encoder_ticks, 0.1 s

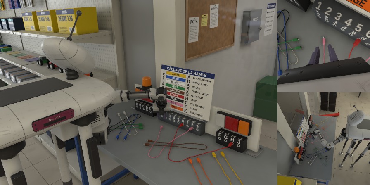R joints -54 95 84 109 -72 -98 -95, 779 57 101, 30 29 -91, 67 -74 -1, 28. Torso joints 637. Base. Camera -255 -865 800, 63 69 -35, 72 -69 -6
1436,3129,3002,3286,1228,936,965,28,637,0,0,2048

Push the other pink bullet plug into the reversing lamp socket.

1419,3102,3026,3289,1262,979,1025,28,637,0,0,2048
